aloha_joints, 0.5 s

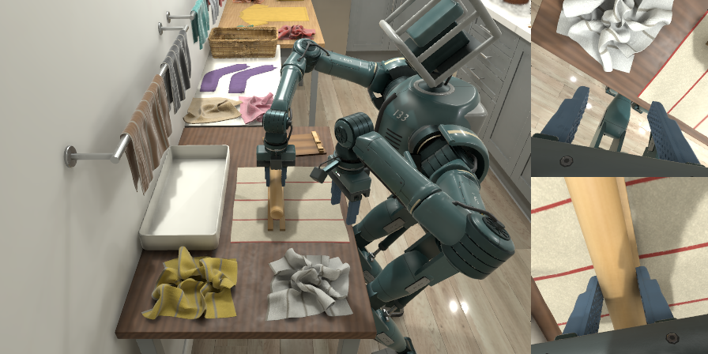R joints 108 9 -110 90 -72 73 -15, 442 14 70, 1 0 -100, -100 -1 -1, 35. L joints 132 75 -103 132 -64 103 -101, 291 286 202, 0 0 -100, 34 -94 -1, 63. Torso joints 296. Base. Camera 457 972 819, 1 -80 -61, -100 0 -2
[2.308, 1.315, -1.806, 2.308, -1.109, 1.804, -1.770, 0.57, 1.877, 0.162, -1.925, 1.569, -1.260, 1.280, -0.269, 0.32, 0.296, 0.000, 0.000, 0.000]

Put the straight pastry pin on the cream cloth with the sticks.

[2.309, 1.314, -1.805, 2.306, -1.107, 1.805, -1.770, 0.57, 1.813, 0.136, -1.981, 1.559, -1.314, 1.203, -0.241, 0.00, 0.296, 0.000, 0.000, 0.000]
